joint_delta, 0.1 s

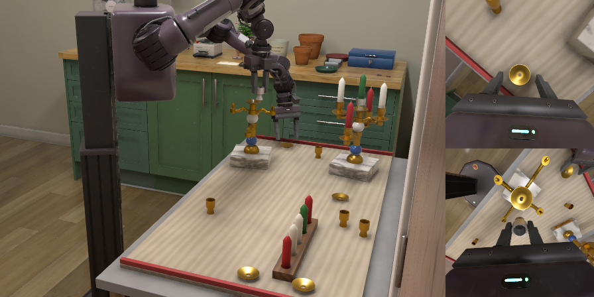R joints 122 -3 -110 88 -69 33 -111, 438 80 301, -1 -1 -100, 93 37 -1, 33. L joints 88 34 -126 57 -45 28 -137, 605 275 57, 5 -26 -96, -99 -16 0, 70. Torso joints 758. Base. Camera 31 -1648 729, 15 93 -34, 99 -16 1

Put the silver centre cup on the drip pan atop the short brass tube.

R505437504450510519457492 L500499500500499500501500 B500500500
